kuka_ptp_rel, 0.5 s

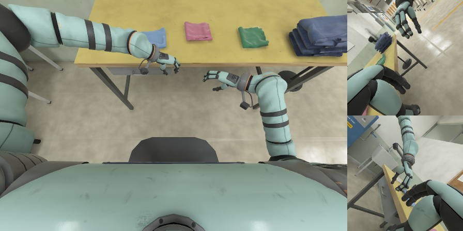R joints 7 31 0 124 95 -74 -17, 419 -162 885, 25 42 -87, 46 74 49, 50, tips 13 8 105, 18 71 105, 3 71 106. L joints 94 46 -103 94 -67 21 141, 501 12 863, 4 -13 -99, -21 97 -13, 32, tips 12 -17 104, 18 -62 105, 3 -62 105. Torso joints 228. Base. Head 0 63. Camera 126 -1 1323, 32 0 -95, 0 -100 0

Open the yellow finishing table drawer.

R: PTP_REL {A1 0.13, A2 -0.47, A3 -0.56, A4 6.61, A5 -18.74, A6 -3.66, A7 21.69}
R: GRIP(50.5)
L: PTP_REL {A1 -3.61, A2 10.26, A3 -6.62, A4 9.15, A5 4.29, A6 -24.40, A7 9.02}
L: GRIP(32.0)
